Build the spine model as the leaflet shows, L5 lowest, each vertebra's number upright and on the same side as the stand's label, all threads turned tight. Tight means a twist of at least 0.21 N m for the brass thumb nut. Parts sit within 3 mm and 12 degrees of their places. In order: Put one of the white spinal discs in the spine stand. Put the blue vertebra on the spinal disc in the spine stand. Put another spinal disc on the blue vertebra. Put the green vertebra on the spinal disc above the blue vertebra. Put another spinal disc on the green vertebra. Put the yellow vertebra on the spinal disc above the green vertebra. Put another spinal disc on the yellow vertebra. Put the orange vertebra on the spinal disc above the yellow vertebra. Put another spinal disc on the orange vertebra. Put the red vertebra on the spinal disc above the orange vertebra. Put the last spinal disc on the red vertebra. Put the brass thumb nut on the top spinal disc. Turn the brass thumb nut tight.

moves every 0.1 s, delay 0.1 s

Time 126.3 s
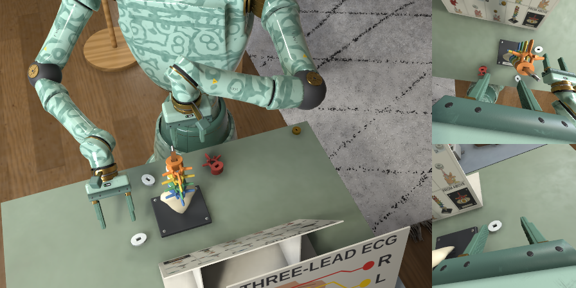C553 R437788396527571435407503464070e379736488 L487737430496599490402494479059e561704443

R518521494494490501500 L559493477485515502500
R511517496498496500500 L560492478484515501500
R505511497 L562492482484514500500e552518546
R502506499 L563494487484513500500
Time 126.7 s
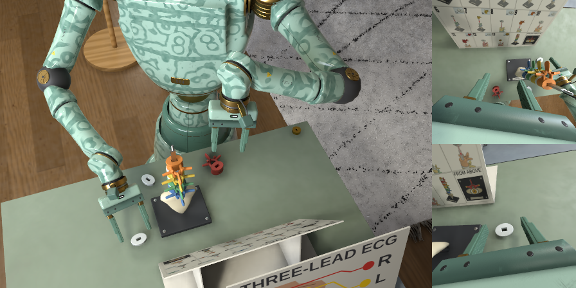C553 R444797394535568435412500453070e385738486 L511734420488595470401488502059e584712459

R501503500 L558498494485512499500
L554500499485511498500e549481563
R500500500 L546501502487509498500e546456562
L537500504490507498500e536430554
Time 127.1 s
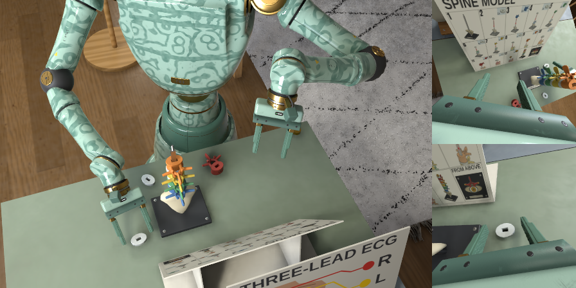C553 R444798393535567435412500453070e385738486 L533734418483587454402491519059e600711478

L528501505492506499500e519407542
L524501505493505499500e505405533
L526502505493504499500e497428530
L531503508494504500500e493447530
